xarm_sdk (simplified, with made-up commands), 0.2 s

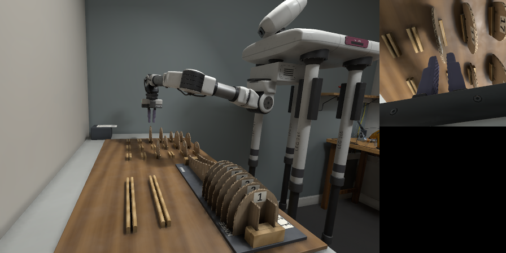R 715 -316 139, 0 0 -100, -100 0 0, 14. Base. Camera 842 786 286, -31 -94 -16, -95 30 5
arm.set_servo_cartesian([715.5, -316.1, 139.1, 179.9, -0.2, -89.7])
arm.set_gripper_position(106)
base.move(0.0, 0.0, 0.0)

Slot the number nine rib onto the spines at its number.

arm.set_servo_cartesian([718.7, -326.0, 131.2, 180.2, -0.4, -89.6])
base.move(0.0, -0.1, 0.0)
